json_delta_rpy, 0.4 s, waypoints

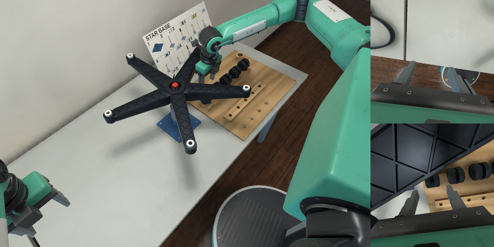R 551 -286 155, 3 -1 -100, -20 -98 0, 61. L 576 420 338, 0 0 -100, -20 -98 0, 72. Base. Camera 243 350 843, 32 -47 -82, -85 -52 -3

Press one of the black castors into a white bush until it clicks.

{"right": {"position": {"x": -0.7, "y": 0.3, "z": -5.4}, "rotation": {"roll": 0.1, "pitch": -0.4, "yaw": -0.1}}, "left": {"position": {"x": -0.1, "y": 0.2, "z": -0.1}, "rotation": {"roll": 0.0, "pitch": -0.6, "yaw": -0.1}}}
